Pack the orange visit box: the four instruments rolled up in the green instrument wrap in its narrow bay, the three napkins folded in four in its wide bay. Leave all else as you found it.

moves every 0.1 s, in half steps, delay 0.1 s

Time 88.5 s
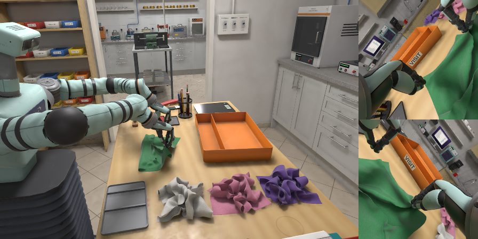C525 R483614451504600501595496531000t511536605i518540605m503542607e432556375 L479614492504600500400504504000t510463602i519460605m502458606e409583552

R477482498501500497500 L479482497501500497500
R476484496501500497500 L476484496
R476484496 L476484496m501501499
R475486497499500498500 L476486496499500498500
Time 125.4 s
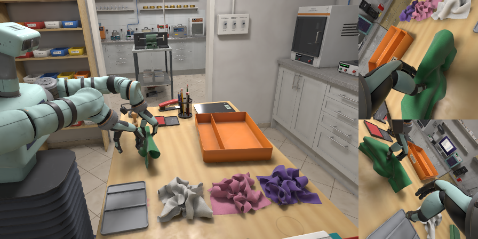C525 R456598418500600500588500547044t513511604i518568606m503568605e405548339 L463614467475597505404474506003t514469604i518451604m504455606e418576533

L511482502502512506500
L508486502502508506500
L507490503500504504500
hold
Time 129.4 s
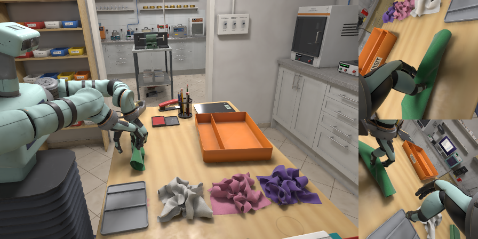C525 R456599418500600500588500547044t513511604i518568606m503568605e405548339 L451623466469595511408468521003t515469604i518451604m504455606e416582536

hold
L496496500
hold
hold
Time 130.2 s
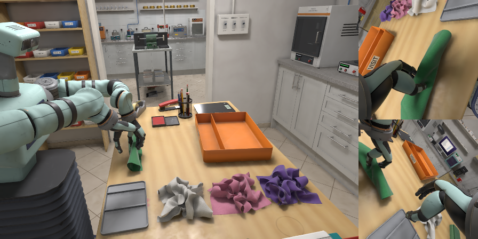C525 R456598418500600500588500547044t513511604i518568606m503568605e405548339 L449624465467594511408466521002t515469604i518451604m504456606e416582536

L499506503498500511500
L500504500498500511500
L501504502499500513500
L504502502498500515500
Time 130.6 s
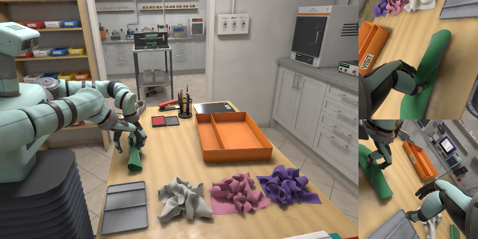C525 R456599418500600500588500547044t513511604i518568606m503568605e405548339 L449626466461592510411460521002t515469604i518451604m504456606e417584535

L507502503498500515500
L509502504497500514500
L511502502497500514500
L512500504497500514500
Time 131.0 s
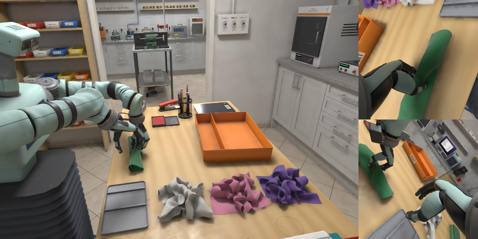C525 R456598418500600500588500547044t513511604i518568606m503568605e405548339 L450627466451587509416450522002t515468604i518451604m504456606e417584533

L509498504498500511500
L507498503500500507500
L502498503500500504500
hold
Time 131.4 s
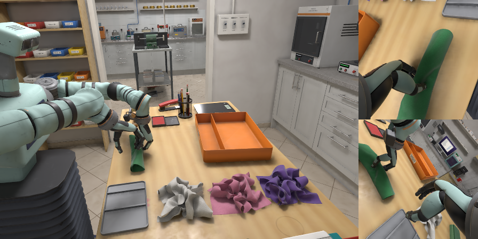C525 R456599418500600500588500547044t513511604i518568606m503568605e405548339 L453628466442581507422442523002t515468604i518451604m504456606e418584530

hold
L498496501500498493500t500484493i499508497e498510501
L501496502500496488500t499492496i499501499m500501498
L502496503500494488500t498508500i500490501m499487500
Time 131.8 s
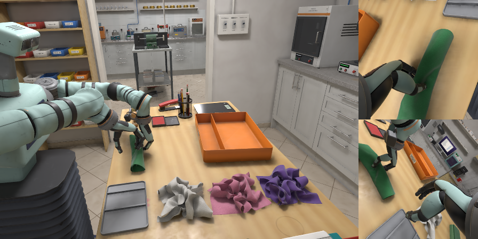C525 R456598418500600500588500547044t513511604i518568606m503568605e405548339 L453628466443582507421443522002t515468604i518451604m504456606e418585530

L499496503501494487500t498519501i500482502m500482500
L499496503501494487500t498522501i500482501m500483499
L501496502500494488500t499515500i500489500m500487499
L501496502500494488500t500506500i500497500m500493500
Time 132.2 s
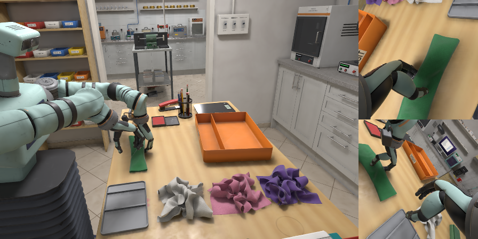C525 R456598418500600500588500547044t513511604i518568606m503568605e405548339 L454628466451587505415451518033t513483604i517436606m504439605e417585533

L501496502500494486500i500498500
L501498502500496486500
L499498503501496487500i501500500
L499496503501494487500i500501500
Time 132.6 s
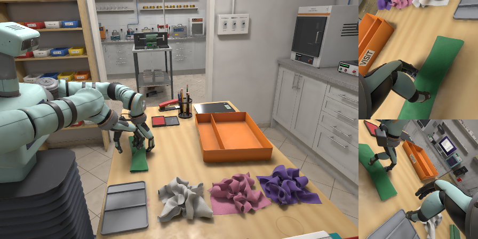C525 R456599418500600500588500547044t513511604i518568606m503568605e405548339 L455628466458591503410458515044t513489604i517432605m504433605e417586534

L501496502500494488500
L501496502500494488500
L499496503501494487500
L499496503501496487500
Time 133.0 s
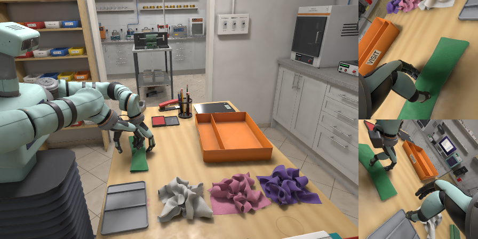C525 R456598418500600500588500547044t513511604i518568606m503568605e405548339 L456628466467594502406467511044t513489604i518432605m504433605e416586536

L501496502500496488500
L498498501499496491500
L498498501
L498496501500500500500
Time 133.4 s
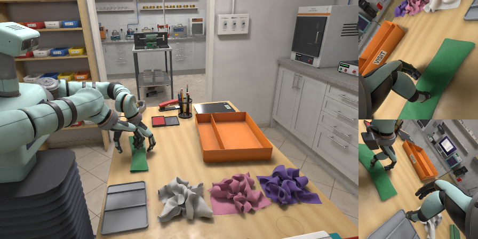C525 R456598418500600500588500547044t513511604i518568606m503568605e405548339 L457628467476597501403475507044t513489604i517433605m504433605e416586537

hold
Lt500503500i500497500m500497500
L497492502501498497500t500505500i500495500m500495500
L497486502500496493500
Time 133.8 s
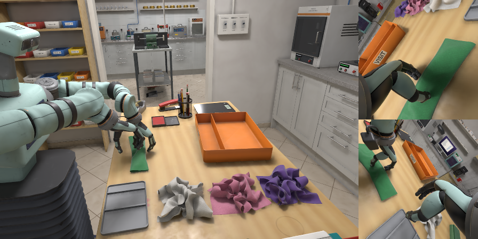C525 R456599418500600500588500547044t513511604i518568606m503568605e405548339 L457628467476597501403476507045t513489604i518432605m504432605e416586537

L497480502500492488500
L494476502499490487500
L494476502500490486500
L494476502501492487500
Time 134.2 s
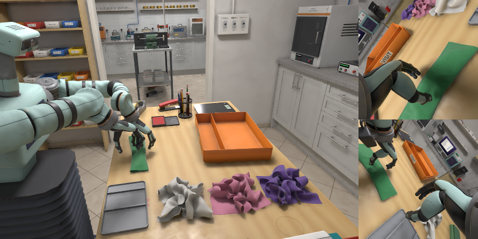C525 R456598418500600500588500547044t513511604i518568606m503568605e405548339 L457624467483599500401483502053t513493604i518428605m504428605e416583538

L491474501500492488500
L491474501500492488500
L491480501501494490500
L491486501500496493500
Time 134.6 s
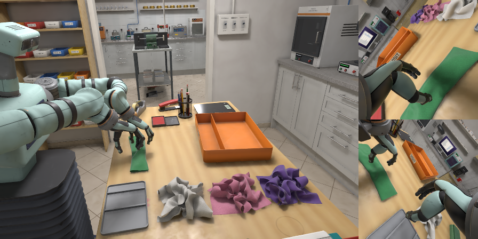C525 R456599418500600500588500547044t513511604i518568606m503568605e405548339 L456620467492600500400492496053t513493604i518428605m504428605e416579538

L494490502501498497500
hold
hold
L498498501
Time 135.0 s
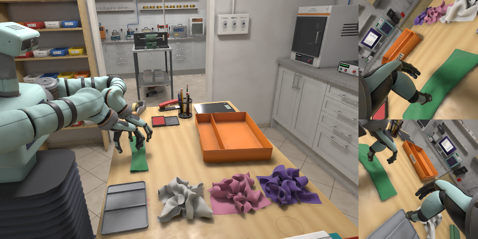C525 R456599418500600500588500547044t513511604i518568606m503568605e405548339 L455618467496600500400496494053t513493604i518428605m504428605e416578538

Li500499500
Lt514493501i501491499m500496500
Lt535475496i502477495m500486501
Lt545455482i504463485m500467496
Lt532441467i504465481m500453484
